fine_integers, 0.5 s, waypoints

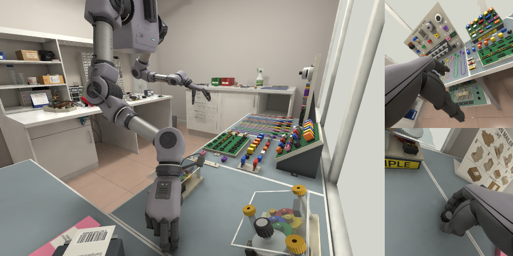R 383 -570 16, 0 0 -100, 17 -99 0, 35, tips 15 22 124, 23 72 126, 5 72 125, -11 40 66, -27 38 60. L 290 320 189, 24 0 -97, -97 0 -24, 96, tips 15 12 123, 26 -105 124, 5 -106 125, -16 -106 122, -40 -102 103. Base. Camera 503 -867 391, -22 92 -31, 97 22 -1
38350,-57000,1560,31294,2676,7,3519,1490,2178,12445,2271,7191,12567,500,7203,12503,-1128,3983,6606,-2709,3783,5954,28958,32015,18949,-20870,20958,-2530,9600,1502,1198,12309,2592,-10542,12444,500,-10619,12530,-1612,-10633,12168,-3972,-10202,10319,0,0,0

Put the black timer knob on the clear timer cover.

38311,-57014,1579,31286,2673,9,2181,1495,2910,12447,2147,6337,12571,500,6573,12505,-1141,3979,6612,-2710,3782,5962,28952,31995,18945,-20873,20960,-2532,9600,1500,1194,12310,2591,-10540,12445,500,-10616,12531,-1612,-10633,12168,-3972,-10201,10319,45,-15,0
